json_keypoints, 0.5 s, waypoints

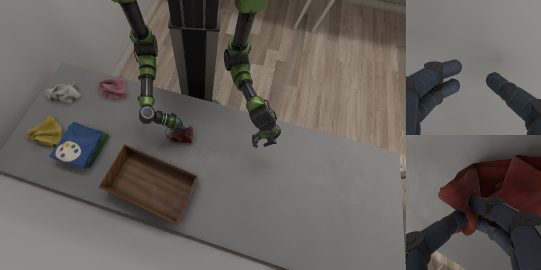R 356 -16 864, 1 49 -87, -2 -87 -49, 0, tips 0 -11 145, 12 4 146, -12 4 146. L 421 379 933, 17 -3 -98, 3 100 -3, 26, tips 0 22 146, 12 -21 147, -12 -21 147. Base. Camera 723 106 1835, -34 -2 -94, -8 100 1
{"right": {"points": [355.0, -74.3, 968.4, 356.3, -6.8, 868.7, 355.9, -24.3, 858.9], "thumb": [0.0, -11.2, 144.8], "index": [11.5, 3.6, 146.2], "middle": [-11.5, 4.5, 146.4]}, "left": {"points": [400.1, 382.4, 1051.4, 421.3, 401.7, 932.6, 419.9, 355.4, 933.9], "thumb": [0.0, 22.5, 145.5], "index": [11.5, -20.6, 146.8], "middle": [-11.5, -21.4, 146.6]}, "base": [0.0, 0.0, 0.000]}

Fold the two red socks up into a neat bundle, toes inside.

{"right": {"points": [355.0, -105.6, 952.1, 358.6, -28.9, 859.4, 357.9, -45.3, 848.0], "thumb": [0.0, 14.6, 130.3], "index": [11.5, -15.4, 136.1], "middle": [-11.5, -15.1, 135.9]}, "left": {"points": [400.0, 382.5, 1051.4, 421.2, 401.6, 932.6, 419.8, 355.6, 933.9], "thumb": [0.0, 23.0, 145.8], "index": [11.5, -20.9, 146.9], "middle": [-11.5, -21.0, 146.5]}, "base": [0.1, 0.0, 0.000]}
